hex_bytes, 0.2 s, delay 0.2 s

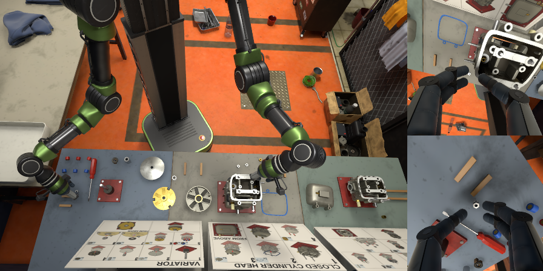R -519 1030 189, 0 100 0, -74 0 67, 25, tips 0 -22 145, 12 20 147, -12 20 147. L 251 828 204, 1 100 0, -99 1 -16, 16, tips 0 14 144, 12 -19 146, -12 -19 146. Base. Camera 1080, 4 91 41, 100 -4 0

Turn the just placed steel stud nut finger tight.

800800800800800800CAC8008008008008008008008008007EE8267FB800800800CD380082780A800800800800800800800800800
